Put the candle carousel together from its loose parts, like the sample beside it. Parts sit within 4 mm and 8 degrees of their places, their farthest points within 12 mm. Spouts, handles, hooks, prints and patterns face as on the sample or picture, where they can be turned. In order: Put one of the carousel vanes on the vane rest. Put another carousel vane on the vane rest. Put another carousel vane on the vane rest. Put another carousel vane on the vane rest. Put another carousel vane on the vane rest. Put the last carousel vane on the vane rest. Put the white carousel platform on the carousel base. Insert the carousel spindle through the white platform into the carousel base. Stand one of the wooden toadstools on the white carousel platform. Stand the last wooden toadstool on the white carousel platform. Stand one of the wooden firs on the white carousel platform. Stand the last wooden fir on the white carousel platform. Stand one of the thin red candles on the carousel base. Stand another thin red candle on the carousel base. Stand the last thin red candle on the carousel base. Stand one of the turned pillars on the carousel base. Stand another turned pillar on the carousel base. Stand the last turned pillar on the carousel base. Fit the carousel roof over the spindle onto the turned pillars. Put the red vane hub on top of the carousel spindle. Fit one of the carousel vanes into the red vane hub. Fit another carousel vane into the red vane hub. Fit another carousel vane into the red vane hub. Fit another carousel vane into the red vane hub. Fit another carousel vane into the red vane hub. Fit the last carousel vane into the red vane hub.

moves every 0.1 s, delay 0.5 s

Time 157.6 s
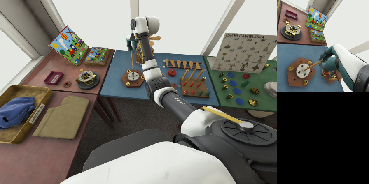C556 R489609404493600505429492569000t515539624i524555625m506549625r490543556l478542551e520596316

R498502498501500500500
R499504498
R500505498
R500505499
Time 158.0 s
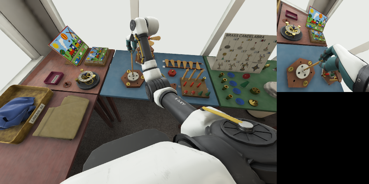C556 R488609404493600505428491569000t515539624i524555625m506549625r490543556l478542551e519597315

hold
hold
R499495499
R499489499
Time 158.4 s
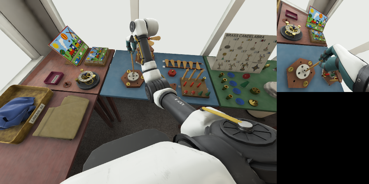C556 R488611404493600506428491569000t516539624i524555626m506550624r490543556l478542551e519598315

R499489499t501505498m500500501
hold
R500497497i499494497r500500501
hold
